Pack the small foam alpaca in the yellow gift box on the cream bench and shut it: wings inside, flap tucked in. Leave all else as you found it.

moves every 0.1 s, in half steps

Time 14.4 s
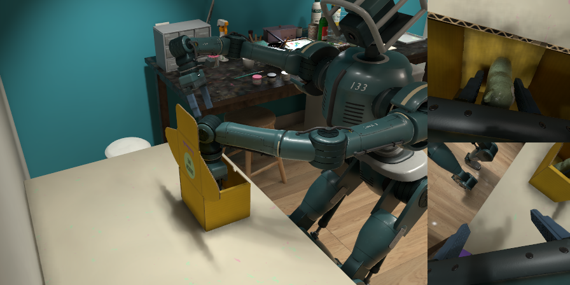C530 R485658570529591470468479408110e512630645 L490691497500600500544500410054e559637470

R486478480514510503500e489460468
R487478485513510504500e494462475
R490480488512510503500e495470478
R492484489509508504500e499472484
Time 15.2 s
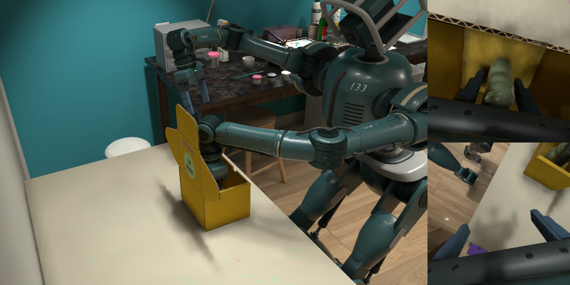C530 R481653566524595478460489409110e510619636 L490691497500600500544500410054e559637470

hold
R496496489499506497500 L502454501
R493490479497512496500 L503410499
R493486474498514495500 L505392498502500501500
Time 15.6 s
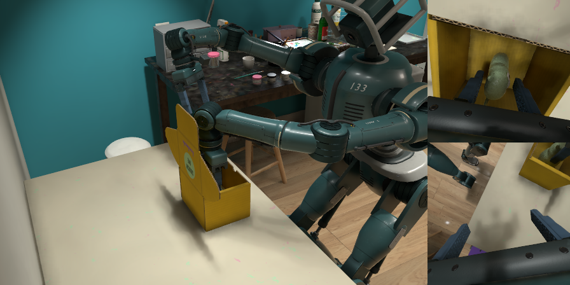C530 R480651563524594476455489411110e510619635 L490679497500600500544500410054e559632470

R490486475498514495460 L509398495503496499478
R489486472498516495460 L523412485505486498500
R488486470496518494460 L539430475511476496500
R489486468496516494460 L550450467514470494500
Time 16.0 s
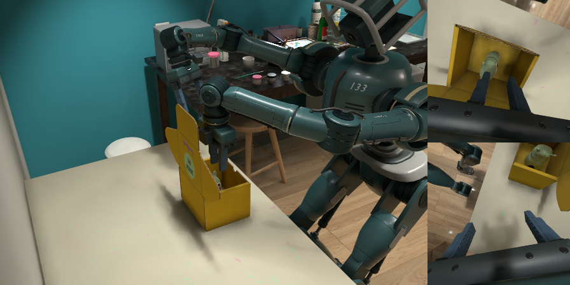C530 R478648557526592471444490418085e508617630 L497661493501600506555505417032e563623465

R490486471498514495460 L551464465514466494500
R489486472497514496460 L546472465514466494500
R491486473497514496460 L541474462516466495500e540494451
R490488475498512495500 L533474460516466495500
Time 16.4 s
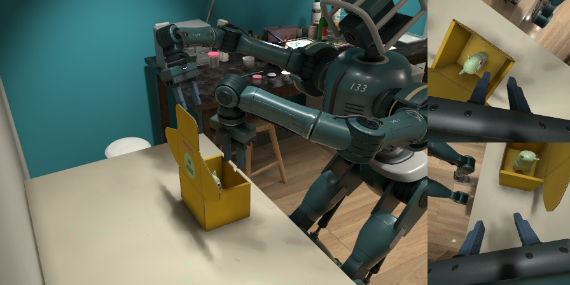C530 R476645551526591467435491424049e507616625 L506654485502598518575511434032e572622453

R490488475500512496500 L527476460514468494500
R490488475499512497500 L520478459514468494500
R490488475497512496500 L515478456514466494500
R490488475497512496500 L509480455514466494500
